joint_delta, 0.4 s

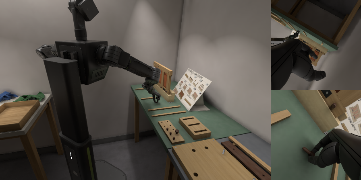R joints 58 33 -97 68 30 -67 99, 567 -282 20, -9 -11 -99, 77 -64 0, 3, tips 13 27 105, 14 48 106, 5 38 52, -9 36 47, -18 35 43. L joints 48 89 -112 92 -131 -53 85, 388 445 157, 100 -2 -1, 2 91 42, 22, tips 12 -16 105, 12 -63 105, 6 -36 62, -8 -33 56, -18 -33 50. Torso joints 925. Base. Camera -533 -725 640, 78 48 -39, 52 -85 0

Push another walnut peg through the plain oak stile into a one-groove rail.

R495493500487498506499497t501513496i501488495m500500500r500500500l500500500 L500500500500500500500501i500500500m500500500r500500500l500500500 B500500500
